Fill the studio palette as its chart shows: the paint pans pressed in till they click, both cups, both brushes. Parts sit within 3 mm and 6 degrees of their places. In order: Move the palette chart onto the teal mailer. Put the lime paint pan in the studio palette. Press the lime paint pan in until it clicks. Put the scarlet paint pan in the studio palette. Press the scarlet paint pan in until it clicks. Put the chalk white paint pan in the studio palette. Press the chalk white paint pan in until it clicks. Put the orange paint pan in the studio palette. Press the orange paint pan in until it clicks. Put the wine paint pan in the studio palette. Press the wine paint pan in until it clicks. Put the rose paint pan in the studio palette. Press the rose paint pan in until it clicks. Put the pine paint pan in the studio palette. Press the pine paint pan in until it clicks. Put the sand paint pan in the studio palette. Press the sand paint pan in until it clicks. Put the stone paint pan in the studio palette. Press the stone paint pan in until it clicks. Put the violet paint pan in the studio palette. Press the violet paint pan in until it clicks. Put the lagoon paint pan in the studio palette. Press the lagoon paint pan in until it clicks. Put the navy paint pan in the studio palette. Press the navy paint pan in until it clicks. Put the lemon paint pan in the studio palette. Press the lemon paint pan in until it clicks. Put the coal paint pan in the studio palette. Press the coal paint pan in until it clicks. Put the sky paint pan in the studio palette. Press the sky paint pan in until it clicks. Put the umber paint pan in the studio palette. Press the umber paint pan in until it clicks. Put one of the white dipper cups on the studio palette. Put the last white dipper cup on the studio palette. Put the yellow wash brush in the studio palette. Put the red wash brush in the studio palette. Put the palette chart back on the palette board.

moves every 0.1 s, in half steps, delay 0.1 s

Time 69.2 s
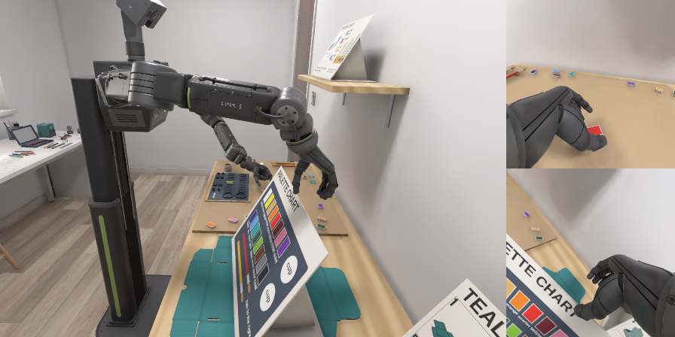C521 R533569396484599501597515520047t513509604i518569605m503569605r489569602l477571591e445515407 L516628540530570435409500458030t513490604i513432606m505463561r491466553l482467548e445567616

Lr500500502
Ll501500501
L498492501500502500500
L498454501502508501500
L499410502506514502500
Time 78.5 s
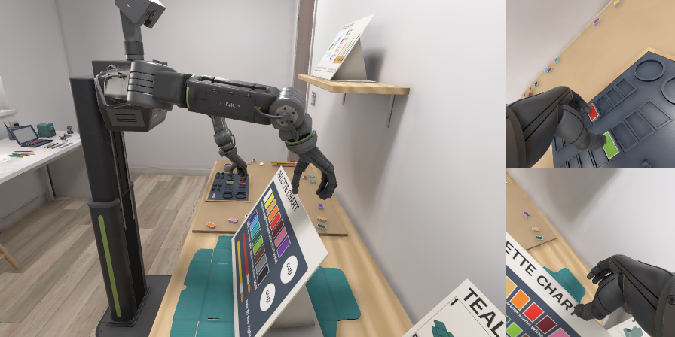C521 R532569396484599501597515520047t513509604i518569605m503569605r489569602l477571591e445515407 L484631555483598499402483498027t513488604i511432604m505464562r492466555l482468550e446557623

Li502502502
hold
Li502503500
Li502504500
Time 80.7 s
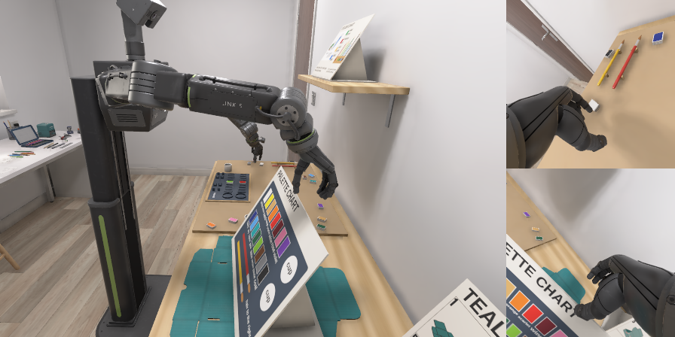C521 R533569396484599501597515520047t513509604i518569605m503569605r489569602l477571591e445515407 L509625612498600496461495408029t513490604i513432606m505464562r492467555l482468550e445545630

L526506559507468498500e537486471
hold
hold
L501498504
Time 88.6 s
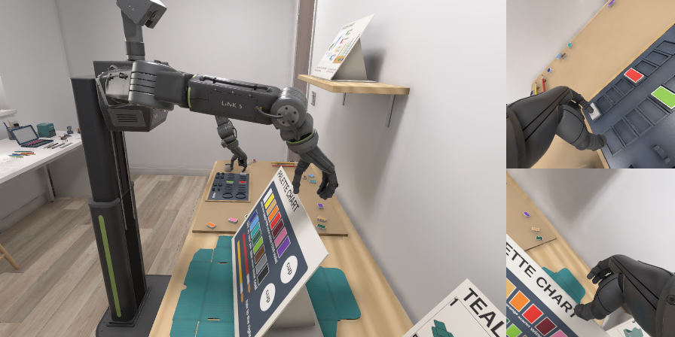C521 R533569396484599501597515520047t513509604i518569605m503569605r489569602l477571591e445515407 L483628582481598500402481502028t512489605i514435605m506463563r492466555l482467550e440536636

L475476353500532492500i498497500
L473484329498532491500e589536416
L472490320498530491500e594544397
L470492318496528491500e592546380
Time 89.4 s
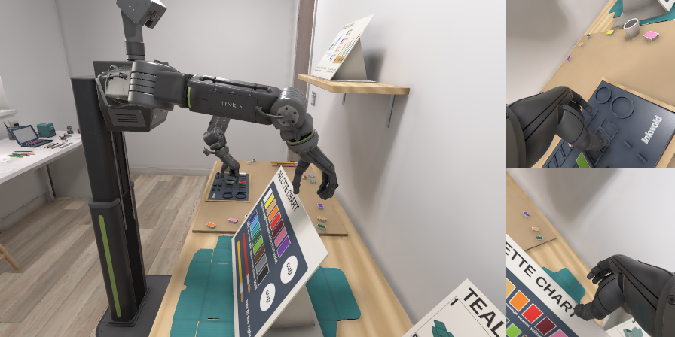C521 R533569396484599501597515520047t513509604i518569605m503569605r489569602l477571591e445515407 L476624531490599504406489531029t512490605i512432605m506463563r492466555l482467550e462546610

L470498320496526493500e534538343
L470498320496526493500e522534342
L470500320494526492500e509528343
L471502322494528492500e493530347
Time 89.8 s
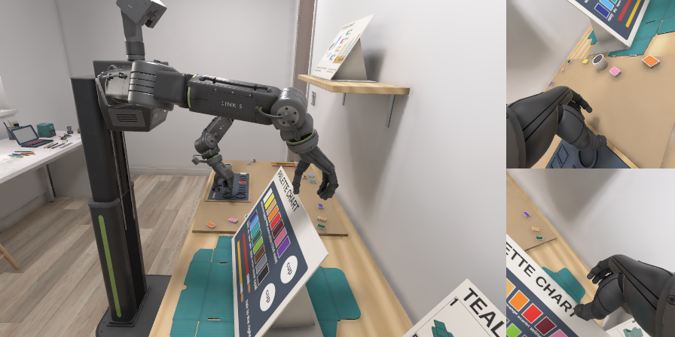C521 R533569396484599501597515520047t513509604i518569605m503569605r489569602l477571591e445515407 L472624503494600504411493545029t512490605i512432605m506463563r492466555l482467550e469552585

L472502327494528492500e472550366
L473504338494528492500e450572387
L477508363493522494500e438582409
L483510392493516494500e436574429
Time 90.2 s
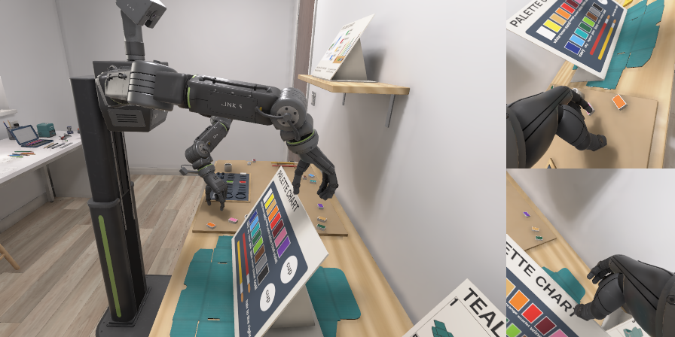C521 R533569396484599501597515520047t513509604i518569605m503569605r489569602l477571591e445515407 L467625475498600502418497558030t512490605i512432605m506463563r492466555l482467550e466559562

L489510433e452550454
Le471528476
L498504491499502498500
hold
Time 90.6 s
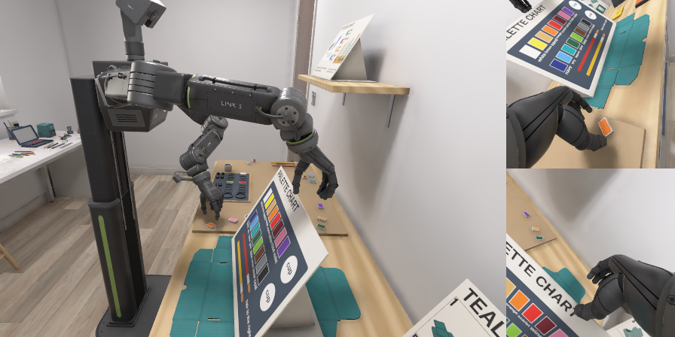C521 R533569396484599501597515520047t513509604i518569605m503569605r489569602l477571591e445515407 L466626464499600500421499562030t512490605i512432605m506463563r492466555l482467550e458568553

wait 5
L499500504
hold
hold
hold
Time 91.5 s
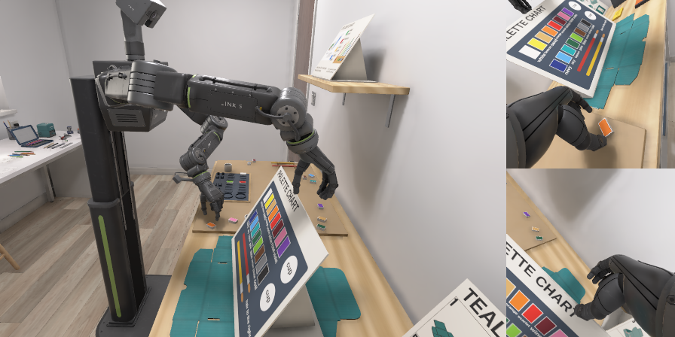C521 R533569396484599501597515520047t513509604i518569605m503569605r489569602l477571591e445515407 L466627464500600500422500562030t512490605i512432605m506463563r492466555l482467550e458569553

L499526504t500497500i500503500e479526503
L500550506t500495500i500505500e462548504
L498556506i500505500e455554505
L498544506t500495500i500505500e462542502
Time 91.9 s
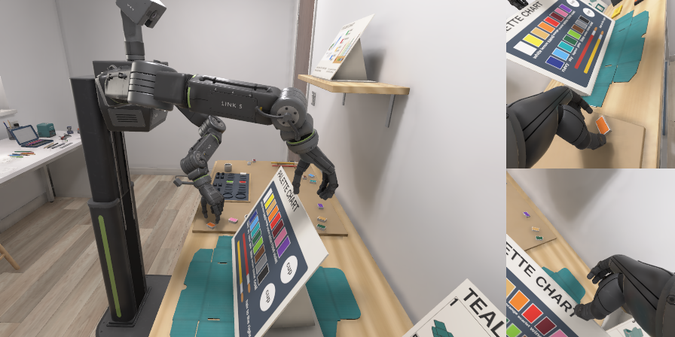C521 R533569396484599501597515520047t513509604i518569605m503569605r489569602l477571591e445515407 L466631464500600500422500562025t513487605i512435605m506463563r492466555l482467550e456572553

Lt500495500i500505500
Li500505500
Lt500495500i500505500
Lt500495500i500505500
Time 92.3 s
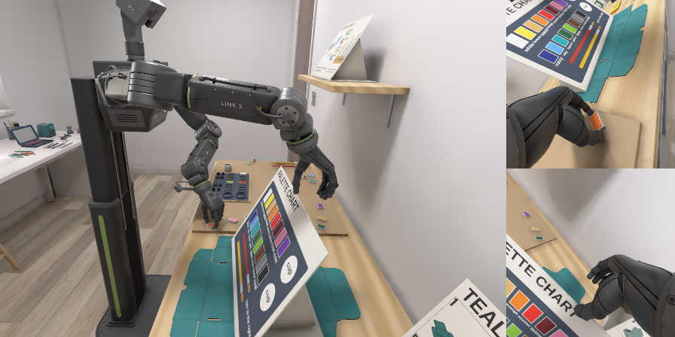C521 R533569396484599501597515520047t513509604i518569605m503569605r489569602l477571591e445515407 L466635464500600500422500562017t513482605i512440605m506463563r492466555l482467550e451577554

Lt500498499i500503499
Lt500493498i501507498m500500499r500500499
Lt501488497i502512497m500500497r500500497l500500498
L498488501t501486497i502513497
L499476510500498500500t501486497i502513497m500500497e495506509
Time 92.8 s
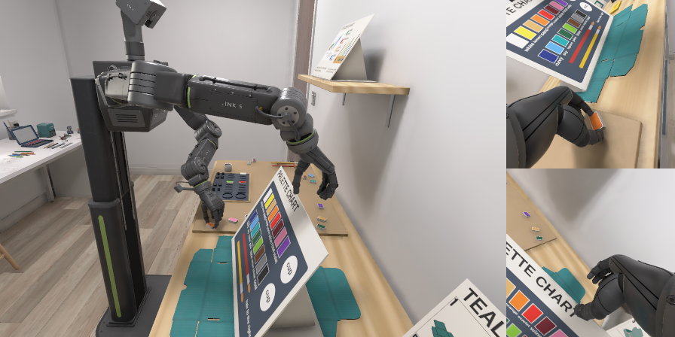C521 R533569396484599501597515520047t513509604i518569605m503569605r489569602l477571591e445515407 L466635464500600500422500562015t513480604i513442605m506463561r492466554l482467549e451577554

L508462548500486500500m500500497r500500498l501500498e495516542
L521458593500474500500r500500498e508512579
L530464634500466500500m500500497r500500498l500500498e516504612
L536472659500464500500e515496630
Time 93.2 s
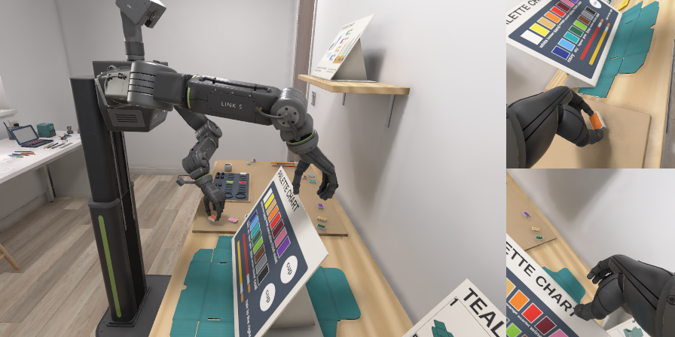C521 R533569396484599501597515520047t513509604i518569605m503569605r489569602l477571591e445515407 L468630472500600500417500556014t512480605i513442605m506463557r492466551l483467546e451579560

L539482670500466500500m500500498r500500498l500500498e506492640
L540488674500468500500m500500498r500500498e497486644
L540492676502468501500e488480646
L540494676502468501500m500500498r500499498l500499499e478474643
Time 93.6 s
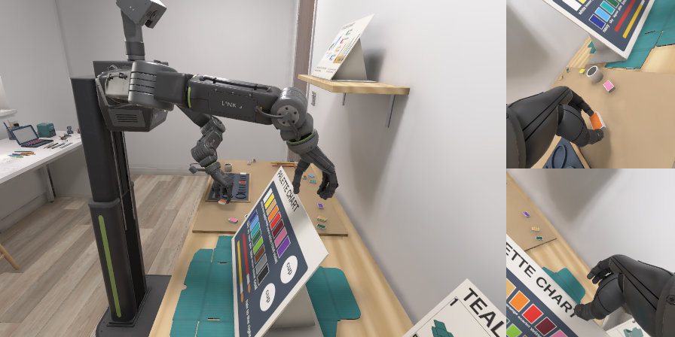C521 R533569396484599501597515520047t513509604i518569605m503569605r489569602l477571591e445515407 L475627498500600499408500540014t512480605i513442605m506463555r492466549l482467544e452578581

L540496676502470501500e469466639
L542498677500470500500e462460635
L541500679500468500500e457454629
L540502676500468500500e451450619
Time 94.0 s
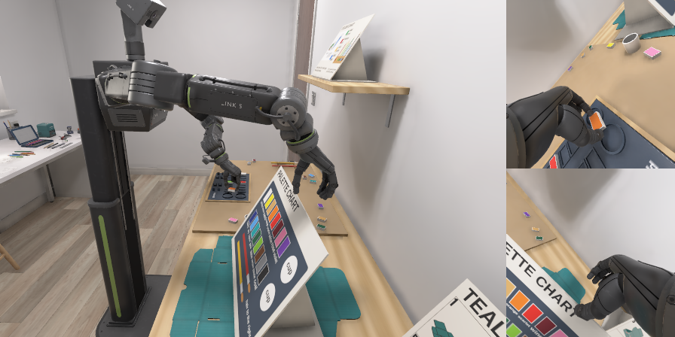C521 R533569396484599501597515520047t513509604i518569605m503569605r489569602l477571591e445515407 L481627525500600499403500525014t512480605i513442605m506463553r492466548l482466543e448573604

L537504669502468499500t502486496m500499499r499499499l500499499e451450605
L535506656502470499500e449454588
L528510634502474501500e451466568
L523512608500480500500
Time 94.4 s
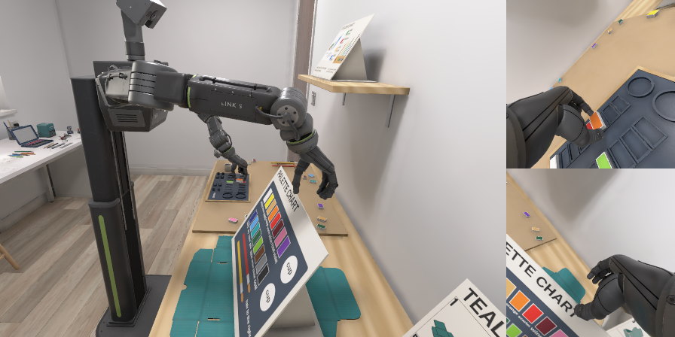C521 R533569396484599501597515520047t513509604i518569605m503569605r489569602l477571591e445515407 L488628551500600499400500508015t513479604i513442605m506462552r491465547l482465543e440566621

L514514570
L506514539
hold
hold
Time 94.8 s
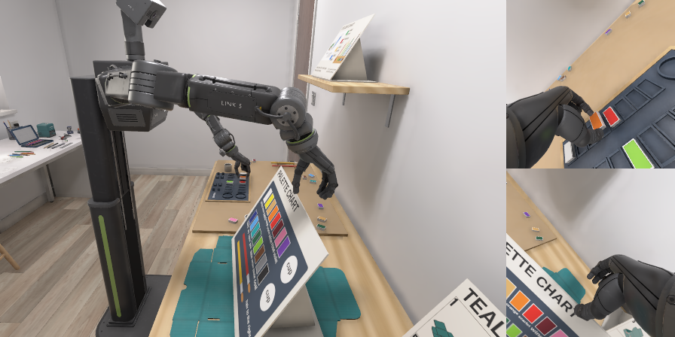C521 R532569396484599501597515520047t513509604i518569605m503569605r489569602l477571591e445515407 L490630562500600499400500501015t513479604i513442605m506462552r491465547l482465543e435563628

hold
hold
L497508503501498498500
L495514505501498496500
L495520505
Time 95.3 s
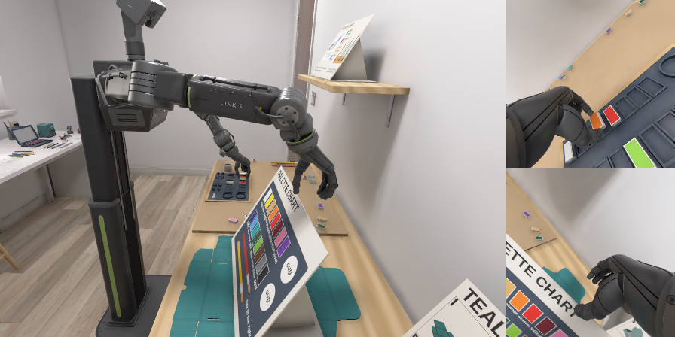C521 R533569396484599501597515520047t513509604i518569605m503569605r489569602l477571591e445515407 L490630562500600500400500501015t513479604i513442605m506462552r491465547l482465543e435563628

L495520503
L501514502
L504508501
L504502501
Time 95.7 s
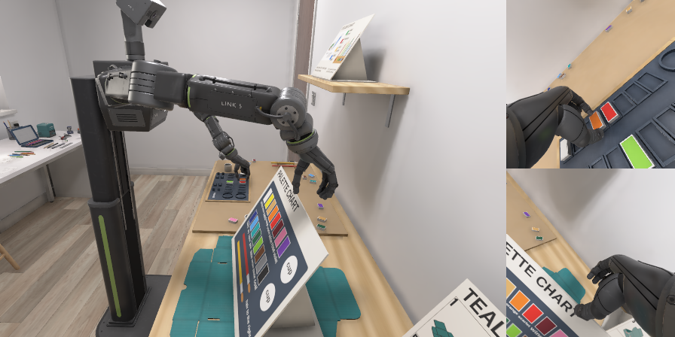C521 R533569396484599501597515520047t513509604i518569605m503569605r489569602l477571591e445515407 L490634563502600500400502500015t513479604i513442605m506462552r491465547l482465543e434564627

hold
hold
L499502502t501490498i501510497r500499500
L496500501t500496499i500503499
Lt500500499i500499500r500501500
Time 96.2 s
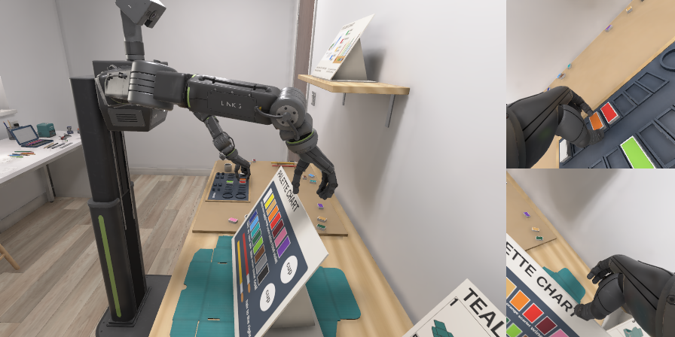C521 R532569396484599501597515520047t513509604i518569605m503569605r489569602l477571591e445515407 L490634563502600500400502500015t513481604i513443605m506462552r491465547l482465543e434564627

Lt500501500i500498500r500501500
Lt500502500i500498500
Lt500502500i500498500
Lt500506500i500494500m500501502r500500501l500501501
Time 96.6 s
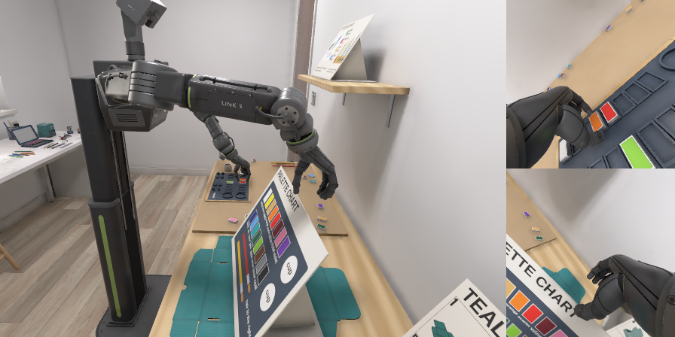C521 R533569396484599501597515520047t513509604i518569605m503569605r489569602l477571591e445515407 L490634563502600500400502500019t513483604i513440605m506462552r491465547l482465543e434564627

L498496501i500493500m500501505r500501503
L499484502500500506500i500495500m500502506r500499504l500502504
L496472501500500516500m500501506r500501505
L476468498500500529500m499500505l501501505
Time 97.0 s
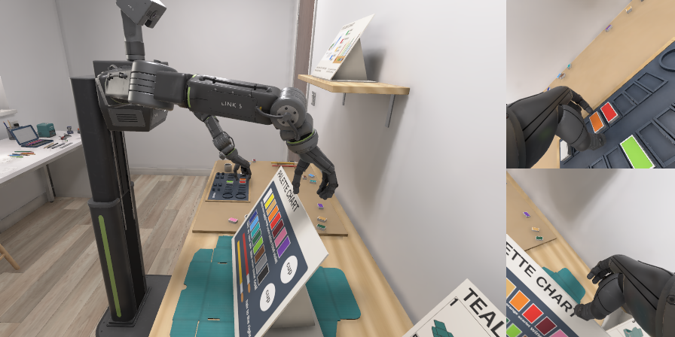C521 R533569396484599501597515520047t513509604i518569605m503569605r489569602l477571591e445515407 L490633563500600500400500500026t513488604i513434605m506464558r491465550l481467545e434564627

L453476496500500539500r500500502
L453504496501500533500r500500502l501500503
L468526498m500500501
L484532500r500500502l500500501
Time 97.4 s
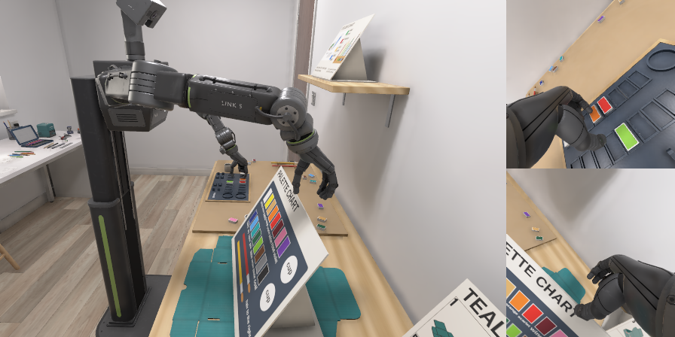C521 R533569396484599501597515520047t513509604i518569605m503569605r489569602l477571591e445515407 L484630562483599500401483500027t513488604i512433605m505463561r492466554l482467549e436561628

L489526503
L491516504r500500501e504500499
L491506504
Li502503502
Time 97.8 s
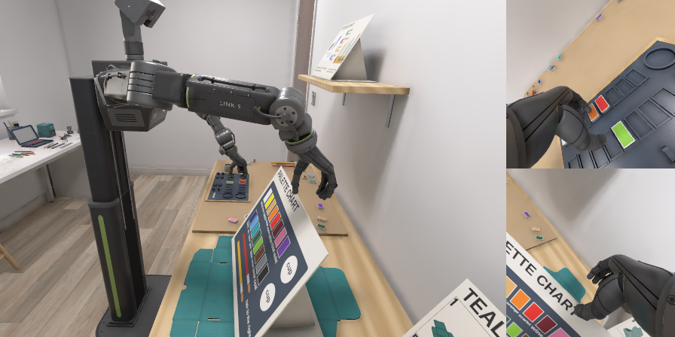C521 R532569396484599501597515520047t513509604i518569605m503569605r489569602l477571591e445515407 L484631561483599501401483500028t513488604i511432604m505464562r492466555l482467550e436562627

L493506504
Li502504501
hold
hold
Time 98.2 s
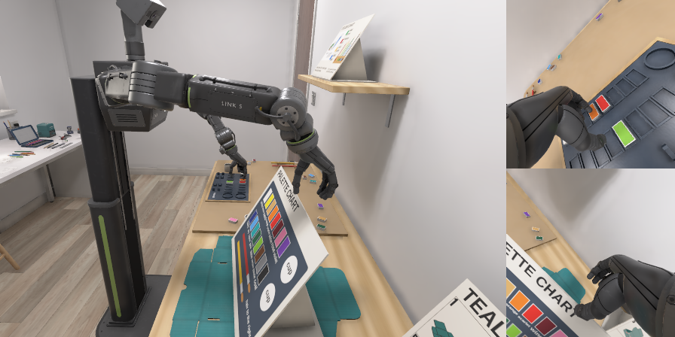C521 R533569396484599501597515520047t513509604i518569605m503569605r489569602l477571591e445515407 L484630562482598501402482500028t513488604i512431606m505464562r492466555l482467550e436561628

Li501505500
L493506502t499502500i501504500
L493490502
L494476507499496504500
L504468530500474500500i501503500
L514468562500448494500i499498500
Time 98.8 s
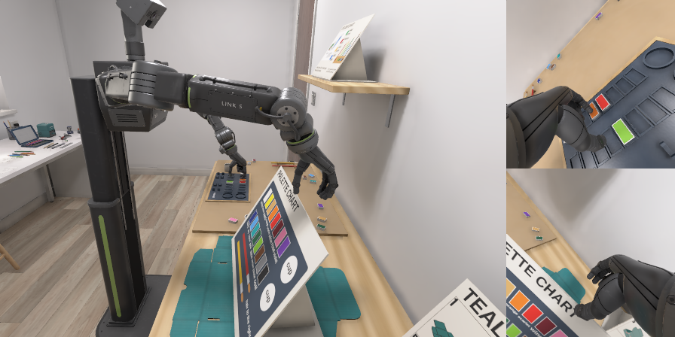C521 R533569396484599501597515520047t513509604i518569605m503569605r489569602l477571591e445515407 L483629562481598501402481499028t512490604i513434606m505464562r492466555l482467550e436561628

L523476599503426490500i499497500
L530484628503416488500e471474532
L536490651505412489500
L539494662507410489500
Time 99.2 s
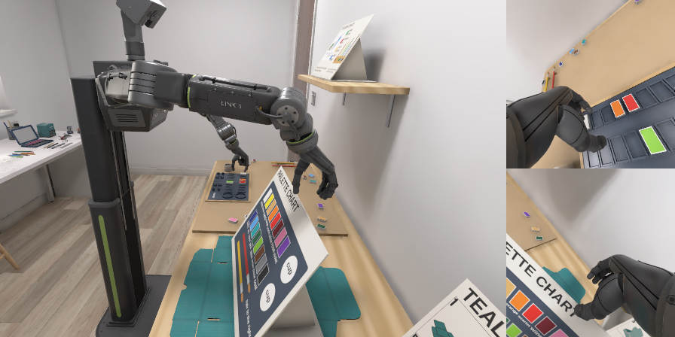C521 R532569396484599501597515520047t513509604i518569605m503569605r489569602l477571591e445515407 L486625574485599495407484468030t512490604i513432606m505464562r492466555l482467550e433558632

L542496669508410492500
L544496669508410492500e498470516
L543498671510410492500e516460510
L544500667510410492500e534456503
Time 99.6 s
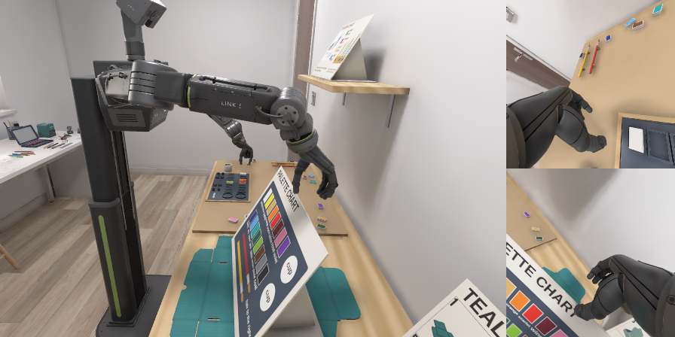C521 R532569396484599501597515520047t513509604i518569605m503569605r489569602l477571591e445515407 L493624599492599493432490428030t512490604i513432606m505464562r492466555l482467550e429554636

L541502662512410493500e545460493
L540504652512412495500e554466483
L533506631511424497500e558474476
L527508607511438499500e553482473
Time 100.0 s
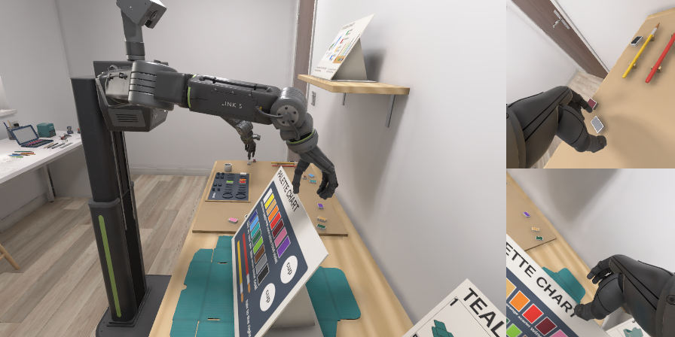C521 R533569396484599501597515520047t513509604i518569605m503569605r489569602l477571591e445515407 L501625625498600496473495404030t512490604i513432606m505464562r492466555l482467550e434547637

L518506571509460498500e539492477
Le523496485
hold
hold
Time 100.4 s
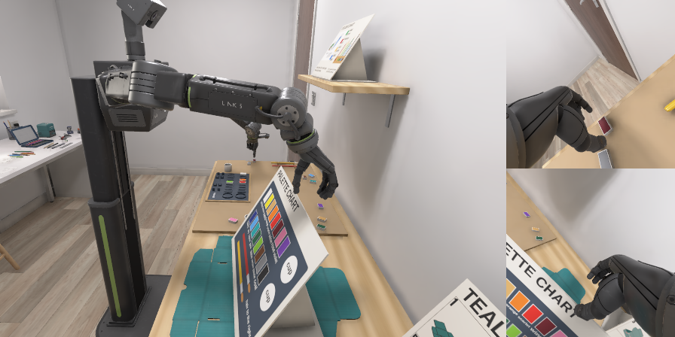C521 R533569396484599501597515520047t513509604i518569605m503569605r489569602l477571591e445515407 L504627638500600500501500400030t512490604i513432606m505464562r492466555l482467550e441545633

L498500501500500500500
hold
hold
L497528497500502500500t500496501i500503500e516506488
L495552495t500494501i500505500e520516479
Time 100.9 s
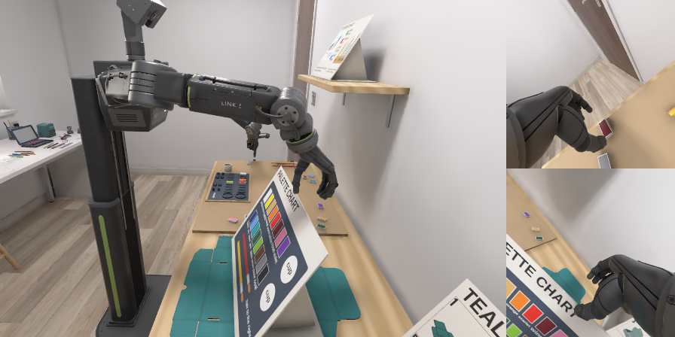C521 R533569396484599501597515520047t513509604i518569605m503569605r489569602l477571591e445515407 L504627639500600500501500400030t512490604i513432606m505464562r492466555l482467550e441545633

L497556497500502500500e521518477
L498542499t500495500i500506500
L498524499t500495500i500506500
Lt500495500i500506500
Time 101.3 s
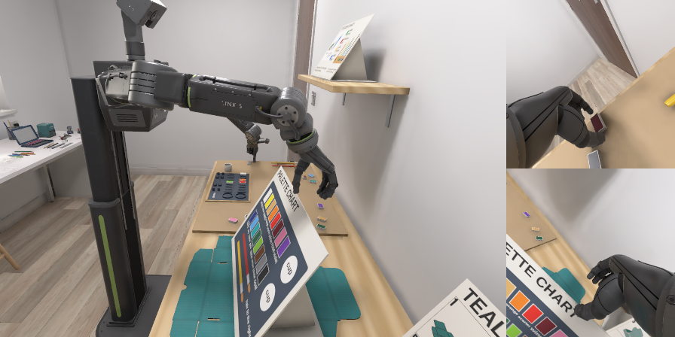C521 R533569396484599501597515520047t513509604i518569605m503569605r489569602l477571591e445515407 L504634638499600500500500400021t512485605i513437606m505464562r492466555l482467550e444547630

Lt500495500i500507500
Lt500497500i500502500
Lt501494498i501507498
Lt501489497i502512496m500500498r500500498l500500498
Lt501486496i502516495m500500497l501500498
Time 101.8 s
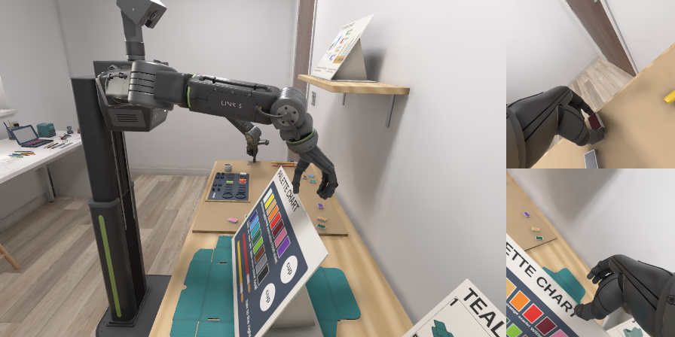C521 R532569396484599501597515520047t513509604i518569605m503569605r489569602l477571591e445515407 L504636638500600500500500400015t512481605i513441606m505464562r492466555l482467550e444547630

Li501514496r500500497
Lm500500497l501500498
L498498499r500500498
Lm500500497r500500498l500500498
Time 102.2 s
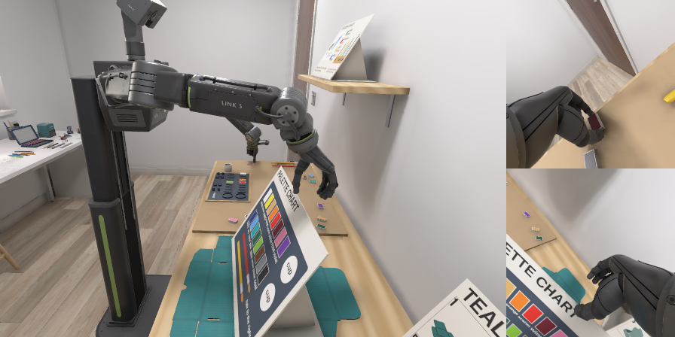C521 R533569396484599501597515520047t513509604i518569605m503569605r489569602l477571591e445515407 L504636638500600500500500400014t513480604i512443605m505464559r492466553l483467548e444548630

L498498499
Lm500500497r500500498l500500498
hold
Lm500500498r500500498l500499498
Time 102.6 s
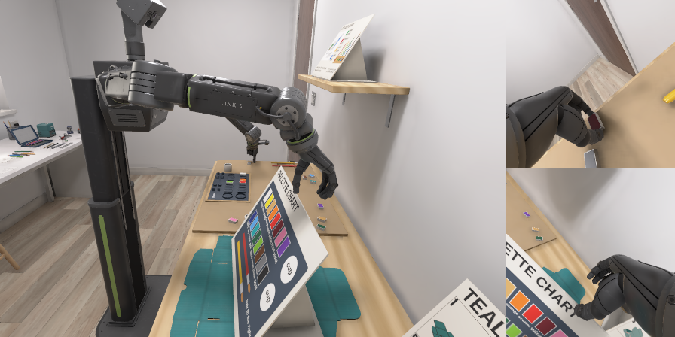C521 R533569396484599501597515520047t513509604i518569605m503569605r489569602l477571591e445515407 L504636638500600500500500400014t513480604i512443605m505464556r492466551l482467546e444548630

hold
L498492499
L498482499m500499499r500499499l500499499
L494470482500514500500
L490464454500538500500
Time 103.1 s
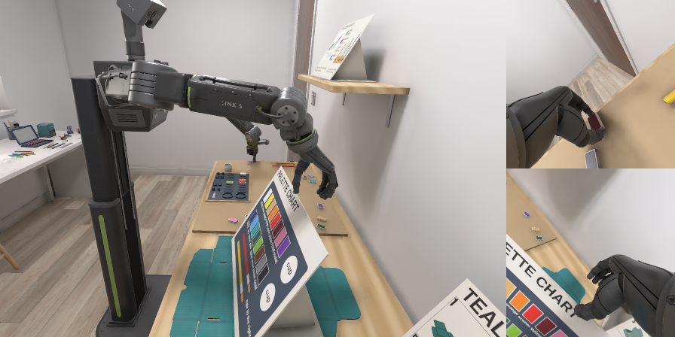C521 R533569396484599501597515520047t513509604i518569605m503569605r489569602l477571591e445515407 L504635638500600500500500400014t513480604i512443605m505463553r492466549l482466544e444547630

L483464417500562500500
L478470380500576500500r500499499
L477476355498580499500e494486509
L475484340498580499500e507494498
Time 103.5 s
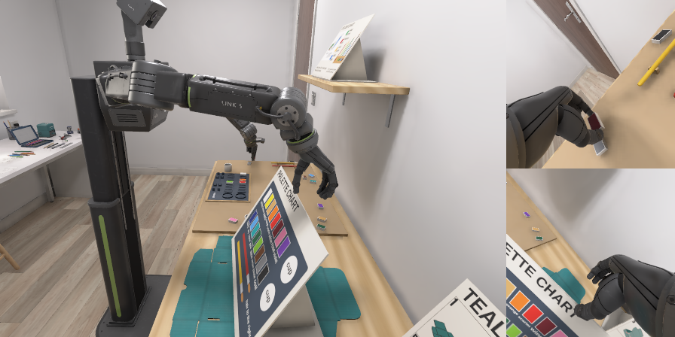C521 R533569396484599501597515520047t513509604i518569605m503569605r489569602l477571591e445515407 L503629628500600501475501403015t513480604i512443605m505463553r492465548l482465543e440544634

L474490334498578499500e518504486
L473494331498576501500e527510478
L471496331498576501500e535514470
L471496331498576501500e541518461
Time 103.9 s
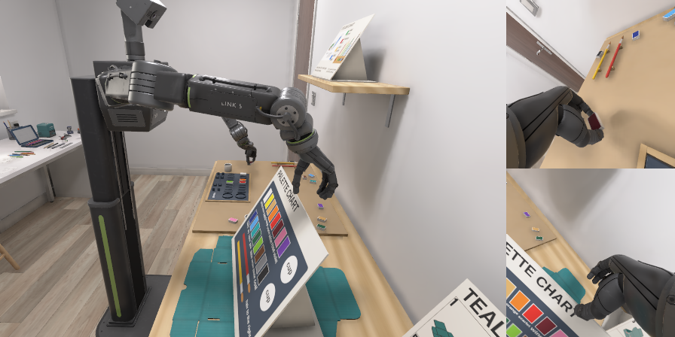C521 R533569396484599501597515520047t513509604i518569605m503569605r489569602l477571591e445515407 L499627603500600501437501422015t513480604i512443605m505463553r492465547l482465543e442543633

L470498333500576500500e545520454
L470500333500576500500e549522447
L471504337498576499500e550520443
L473506346498576499500e549518443
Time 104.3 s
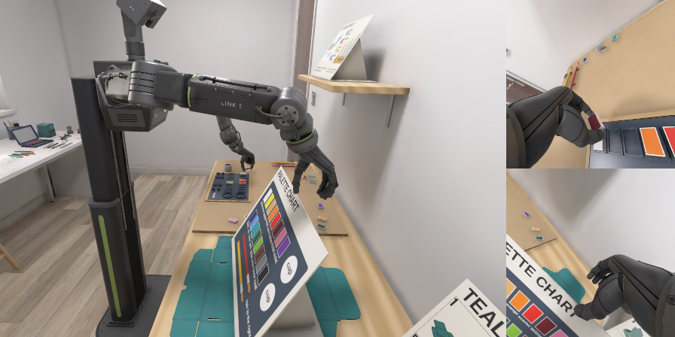C521 R533569396484599501597515520047t513509604i518569605m503569605r489569602l477571591e445515407 L495627576500600501411500454015t513480604i512443605m505463553r492465547l482465543e448546627

L476508365498568499500e544516444
L481512387498556499500
L484514419498540499500t500486497r499499500
L492514454
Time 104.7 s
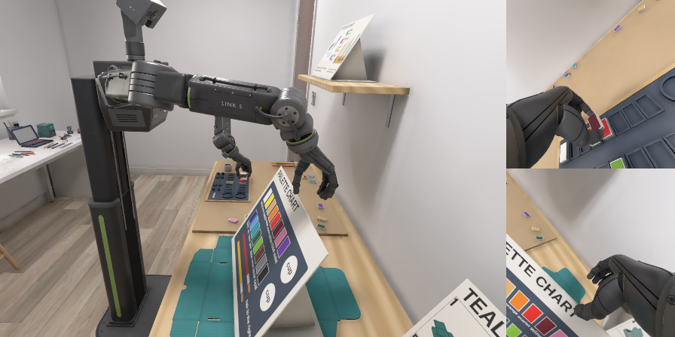C521 R533569396484599501597515520047t513509604i518569605m503569605r489569602l477571591e445515407 L491628554500600501400500490015t513480604i512443605m505463553r492465547l482465543e456549618

L495512480
hold
hold
hold
